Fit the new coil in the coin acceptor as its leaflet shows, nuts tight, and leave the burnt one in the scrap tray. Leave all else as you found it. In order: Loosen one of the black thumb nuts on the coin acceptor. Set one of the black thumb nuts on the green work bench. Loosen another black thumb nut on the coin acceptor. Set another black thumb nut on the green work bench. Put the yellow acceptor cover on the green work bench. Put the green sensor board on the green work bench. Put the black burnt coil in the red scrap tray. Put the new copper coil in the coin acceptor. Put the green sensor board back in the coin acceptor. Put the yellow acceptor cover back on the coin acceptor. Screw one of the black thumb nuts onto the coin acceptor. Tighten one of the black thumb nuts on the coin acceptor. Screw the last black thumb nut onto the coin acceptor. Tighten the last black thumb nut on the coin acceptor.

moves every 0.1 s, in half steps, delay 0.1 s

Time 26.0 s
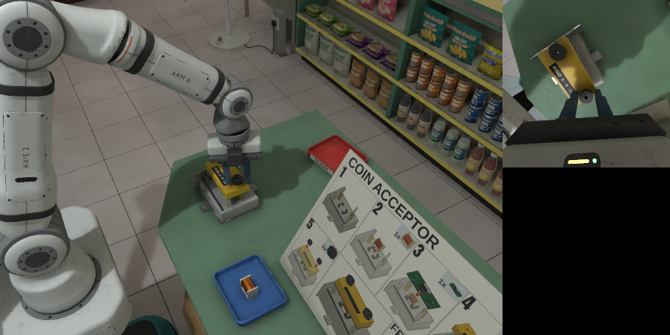C544 R488675428500600500600500497032e424561391

R500498500500610500500
R500500500501610502500
R500500500501610502500
R500500500500612500500
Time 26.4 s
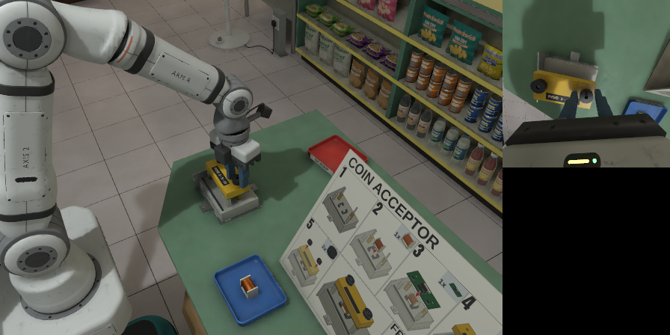C544 R488675428500600500565500424032e424561391

R498500501500612500500
R497500500500610500500
R499500498500610500500
R500500500500610500500
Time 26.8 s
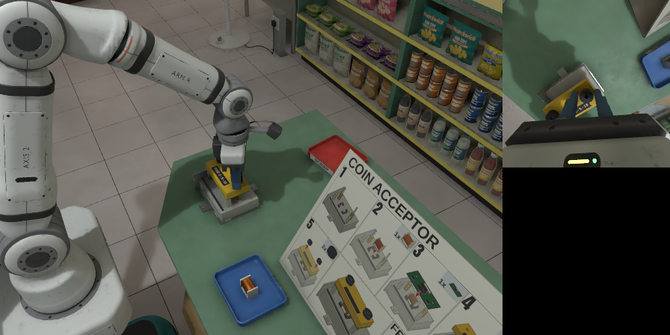C544 R488675428500600500476500403032e424561391

R500500500500610500500
R500500500500610500500
R500498500500602500500
R500498500500564500500
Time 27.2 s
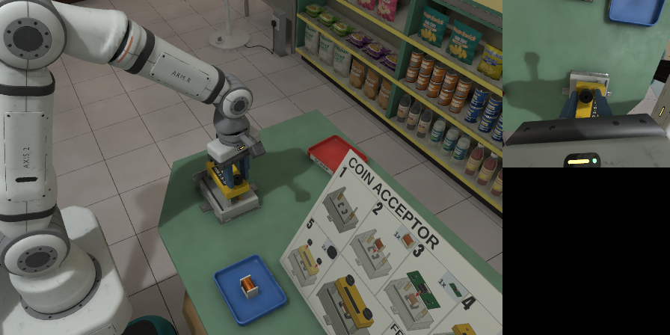C544 R488675428500600500418500443032e424561391

R500500500500524500500
hold
hold
R500500500500456500487
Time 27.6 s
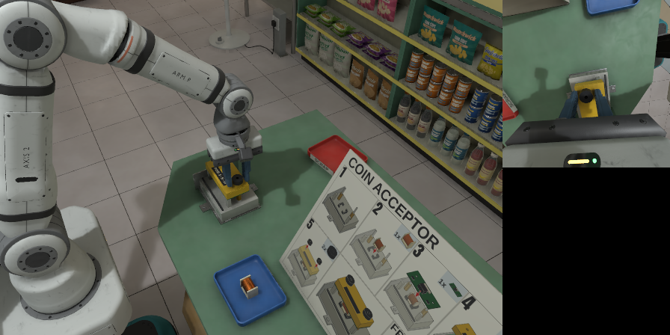C544 R488675428500600500409500460032e424561391

R500500500500414500500
R500500500500400500500
R500498500500398500500
R500498500500398500500
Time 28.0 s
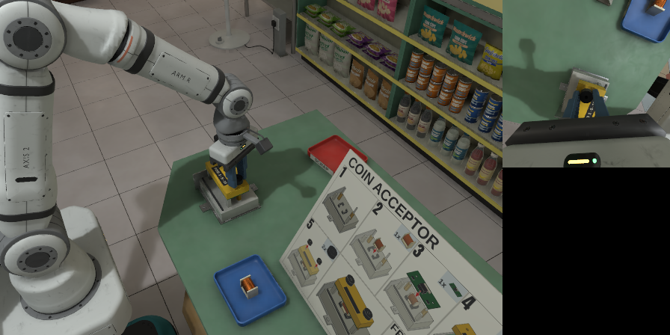C544 R488675428500600500447500415023e424561391

R500498500500398500495
R500498500500398500500
R500498500500398500500
R500498500500400500500
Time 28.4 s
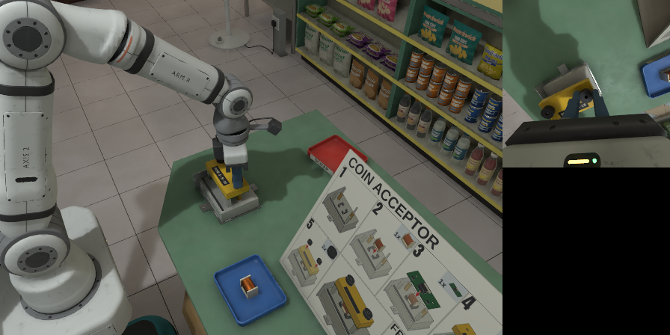C544 R488675428500600500522500402023e424561391

R500498500500400500500
R500498500500398500500
R501498502500398500500
R501498502500398500500
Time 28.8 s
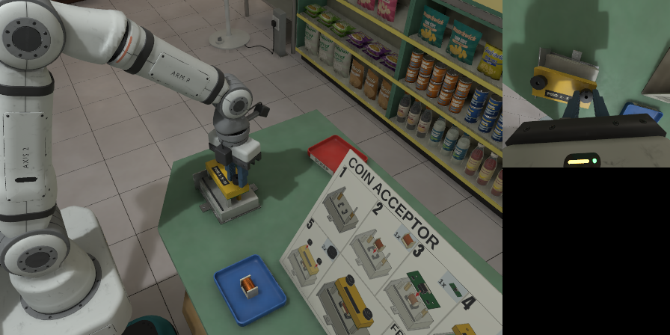C544 R488675428500600500588500453023e424561391

R501498502500398500500
R500498500500398500500
R500498500500400500500
R498498501498400501500
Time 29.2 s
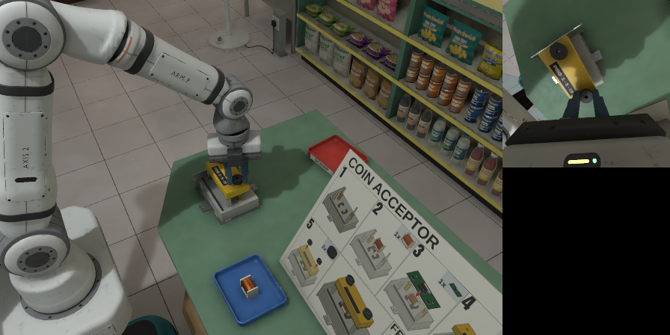C544 R488675428500600500596500527023e424561391

R498500501500398500500
R498500501500398500500
R498498501500398500500
R498498501500398500500
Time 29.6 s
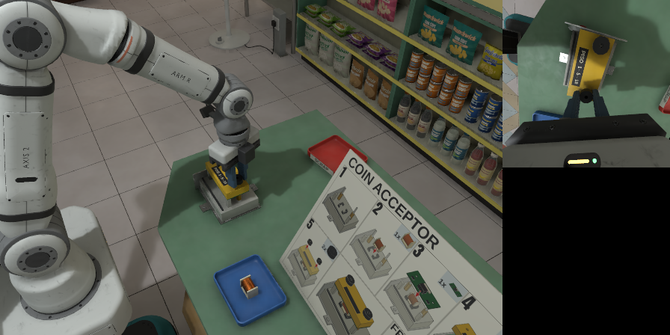C544 R488675428500600500559500581023e424561391

R498498501500398500500
R498498501500400500500
R498500501500414500510
R498500501500486500508
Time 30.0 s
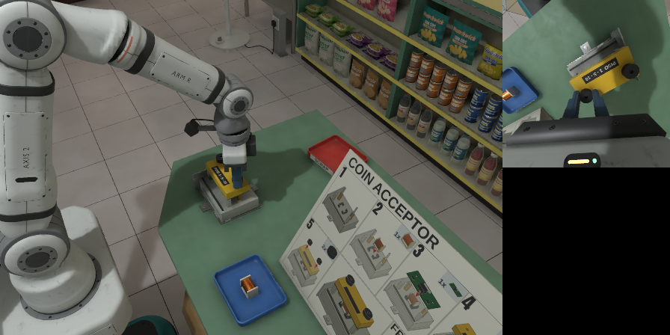C544 R488675428500600500481500598023e424561391

R500500500500566500500
R500500500500604500500
R499500498500612500500
R499498498500610500500
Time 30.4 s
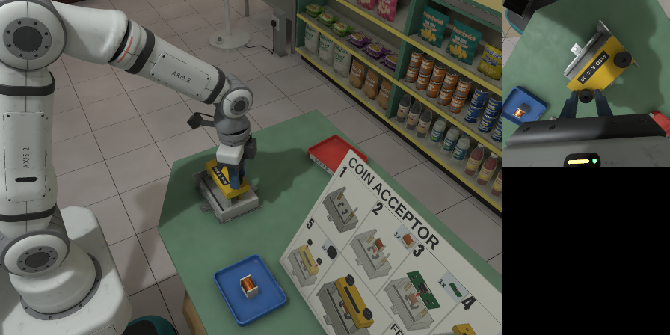C544 R488675428500600500543500590031e424561391

R500498500500610500500
R500500500500610500500
R500500500500610500500
R500500500500610500500
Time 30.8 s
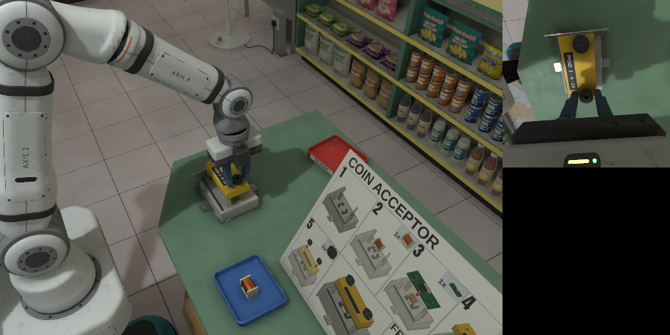C544 R488675428500600500596500529031e424560391

R500500500500612500500
R500500500500612500500
R500500500500610500500
R500500500500610500500
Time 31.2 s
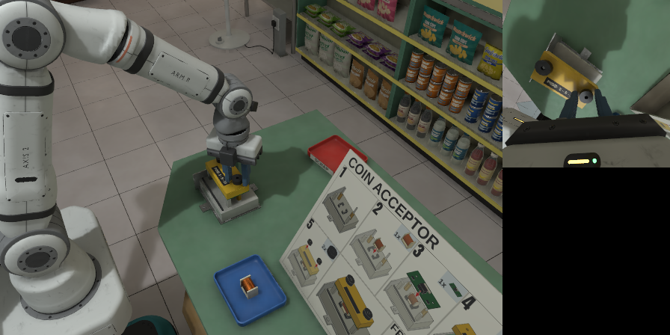C544 R488675428500600500585500448031e424561391

R500500500501610502500
R500498500501610502500
R500498500500610500500
R500500500500610500500
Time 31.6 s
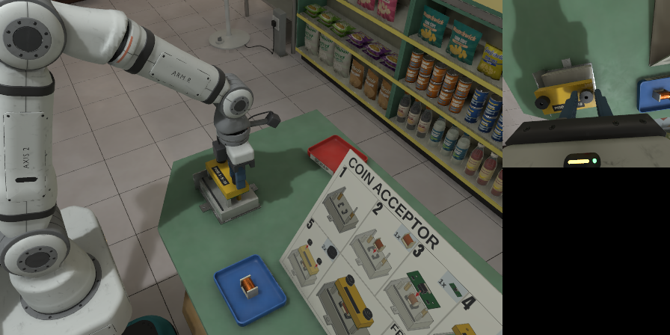C544 R488675428500600500529500404031e424561391

R500500500500602500500
R500500500500564500500
R500500500500524500500
hold
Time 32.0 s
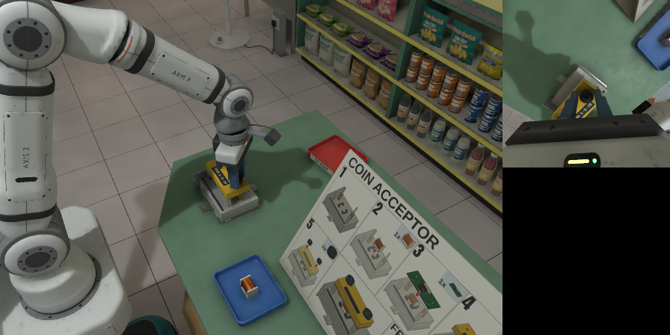C544 R488675428500600500470500405031e424561391

hold
R500500500500452500488
R498498501500406500500
R500498500500390500500
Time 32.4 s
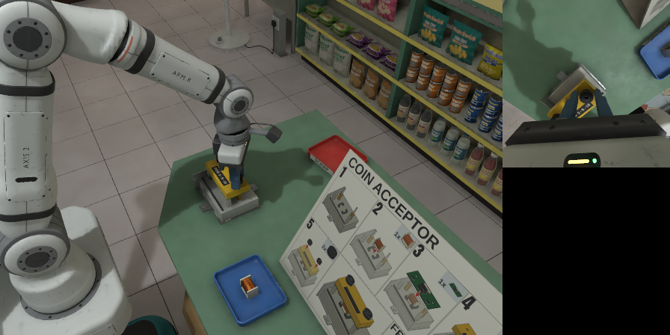C544 R489675428500600500493500400031e424561391

R499498498500390500500
R500500500500390500500
R500498500500390500500
R500498500500390500495
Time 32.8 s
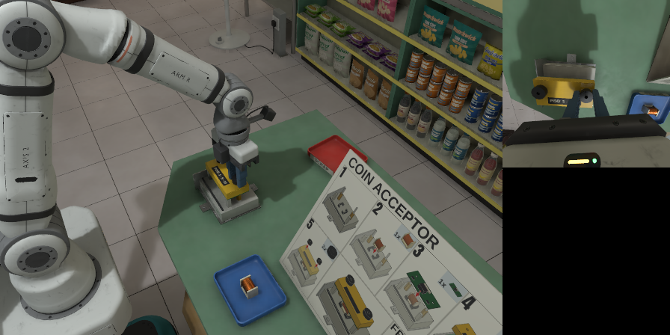C544 R488675428500600500569500428023e424561391

R500498500500390500500
R500498500500390500500
R500498500500390500500
R500498500500390500500
